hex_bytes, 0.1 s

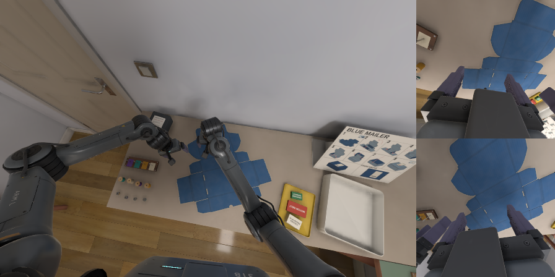R 11 731 247, 0 100 0, 100 0 -9, 94. L -162 780 222, 21 98 0, 95 -20 25, 94. Base. Head 5 69. Camera 1841, 0 93 36, 100 0 0

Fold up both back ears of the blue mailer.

80080080080080080000076D85780184682E804000800800800800800
